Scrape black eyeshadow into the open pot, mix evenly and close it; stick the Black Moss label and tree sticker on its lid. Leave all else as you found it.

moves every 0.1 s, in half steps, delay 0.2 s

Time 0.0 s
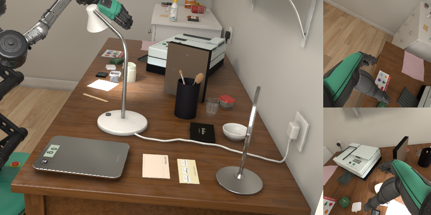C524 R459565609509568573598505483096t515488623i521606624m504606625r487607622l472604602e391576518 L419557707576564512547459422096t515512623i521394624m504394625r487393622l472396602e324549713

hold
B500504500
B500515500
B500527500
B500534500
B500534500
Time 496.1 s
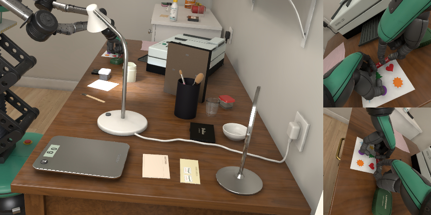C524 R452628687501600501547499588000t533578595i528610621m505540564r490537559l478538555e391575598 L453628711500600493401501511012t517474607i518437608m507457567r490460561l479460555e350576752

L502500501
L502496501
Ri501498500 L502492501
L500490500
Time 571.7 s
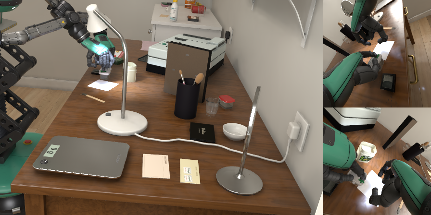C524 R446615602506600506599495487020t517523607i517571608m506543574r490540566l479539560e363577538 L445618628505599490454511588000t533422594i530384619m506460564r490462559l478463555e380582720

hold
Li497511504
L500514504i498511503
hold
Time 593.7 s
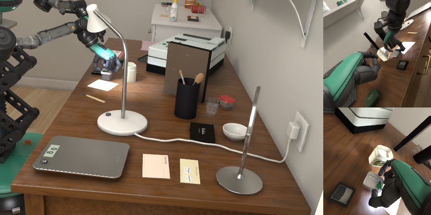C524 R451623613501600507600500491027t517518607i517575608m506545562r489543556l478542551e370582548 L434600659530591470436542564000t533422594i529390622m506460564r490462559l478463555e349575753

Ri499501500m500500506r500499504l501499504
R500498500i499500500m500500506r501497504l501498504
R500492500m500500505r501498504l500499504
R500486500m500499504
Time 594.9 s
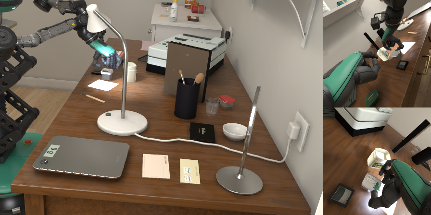C524 R451619614501600507600500491028t517517607i516576608m506543574r490540566l479539560e370581548 L434600659530591470436542564000t533422594i529390622m506460564r490462559l478463555e349575753

hold
hold
hold
hold
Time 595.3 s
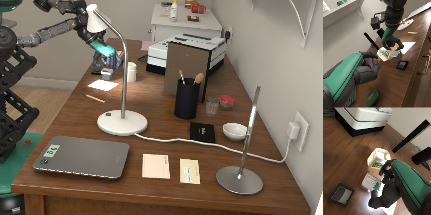C524 R451619614501600507600499491028t517517607i516576608m506543574r490540566l479539560e370581548 L434600659530591470436542564000t533422594i529390622m506460564r490462559l478463555e349575753

hold
hold
hold
hold
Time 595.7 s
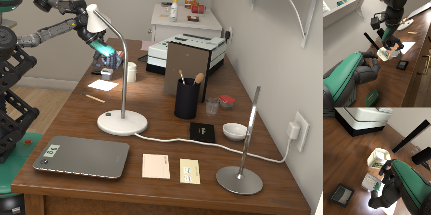C524 R451619614501600507600500491028t517517607i516576608m506543574r490540566l479539560e370581548 L434600659530591470436542564000t533422594i529390622m506460564r490462559l478463555e349575753

R498500499t499501500i500499500
R498500496500496500500t500506500i501495500
R499500495499494497500
R498500492500494496500i501496500
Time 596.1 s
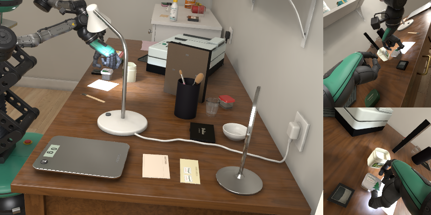C524 R451619613501600507600500491027t516517607i516576608m506543574r490540566l479539560e370581548 L434600659530591470436542564000t533422594i529390622m506460564r490462559l478463555e349575753

R498502492500494496500i500498500
R499502495500494496500t500498499i500498499m500500499r500500499l500500499
R499502495499494497500t500498500i500499500m500501500r501500500
R499504495499498497500t500499500i500499500
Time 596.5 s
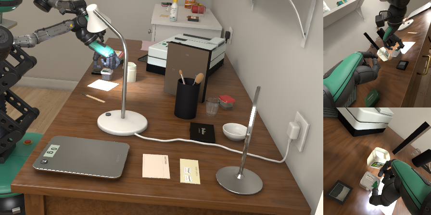C524 R451620612504600507600497496019t517523607i517571608m506543574r490540566l479539560e369580545 L434600659530591470436542564000t533422594i529390622m506460564r490462559l478463555e349575753

R499506497t500503499i500497499m500500499r500500499l500501499
R500506500500500500500t500501500i500500499m499500500r499500500l500500501
R500506500t500501500i500502500l500500501
R500504500m500500501r500500501
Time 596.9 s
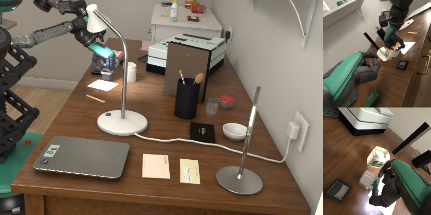C524 R450621611505600506600495498018t517523606i517568607m506544574r490540565l479539559e367580544 L434600659530591470436542564000t533422594i529390622m506460564r490462559l478463555e349575753

Ri500501501
hold
hold
hold
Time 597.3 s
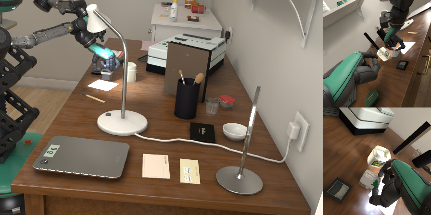C524 R451621611505600506600495498019t517523606i517571608m506544574r490540566l478539560e367580544 L434600659530591470436542564000t533422594i529390622m506460564r490462559l478463555e349575753

hold
hold
hold
hold
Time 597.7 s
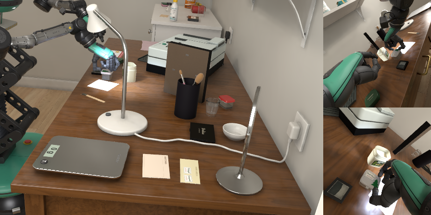C524 R451621611505600506600495498019t517523606i517571608m506544574r490540566l478539560e367580544 L434600659530591470436542564000t533422594i529390622m506460564r490462559l478463555e349575753

hold
hold
hold
hold
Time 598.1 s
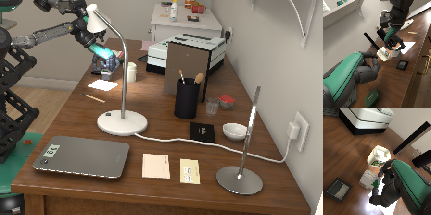C524 R451621611505600506600495498019t517523606i517571608m506544574r490540566l478539560e367580544 L434600659530591470436542564000t533422594i529390622m506460564r490462559l478463555e349575753

hold
hold
R503498499
R504498500
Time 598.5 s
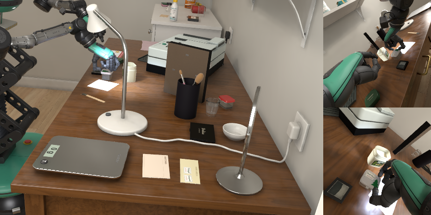C524 R451621611505600506600495498019t517523606i517571608m506544574r490540566l478539560e367580544 L434600659530591470436542564000t533422594i529390622m506460564r490462559l478463555e349575753

R506500501
R504500500
R505500499
hold
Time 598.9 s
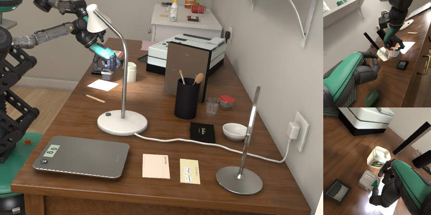C524 R451621611505600506600495498019t517523606i517571608m506544574r490540566l478539560e368580544 L434600659530591470436542564000t533422594i529390622m506460564r490462559l478463555e349575753

hold
hold
hold
hold
